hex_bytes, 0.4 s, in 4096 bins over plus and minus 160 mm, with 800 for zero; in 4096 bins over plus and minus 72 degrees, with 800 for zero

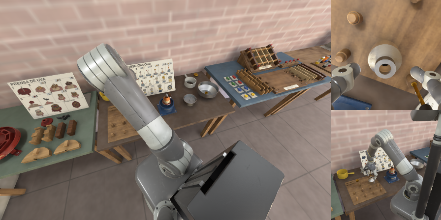R -234 703 571, -1 100 1, -63 -2 78, 81, tips 0 -54 176, 30 122 159, 0 51 178, -30 125 157. Base. Camera 792, 0 80 59, 100 0 0

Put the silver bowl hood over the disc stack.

7FA7FEA297FF7FD80575C800800800800800800800800800800800800800800800
